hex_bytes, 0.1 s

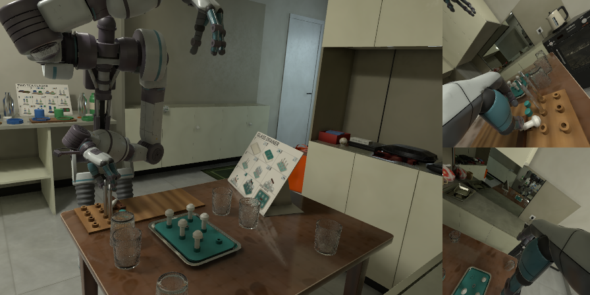R -47 -48 928, 0 100 0, 53 0 -85, 119, tips 21 -14 152, 30 130 154, 6 130 155. L -392 469 1132, 37 92 -13, -79 39 48, 14, tips 22 -33 153, 23 -82 155, 9 -54 93. Base. Camera 572, 2 24 97, 100 -7 0

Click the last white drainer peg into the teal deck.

8008008008008008000008008008008008008008008008007FF80D825800800800E04800800800800800800800800800800800800
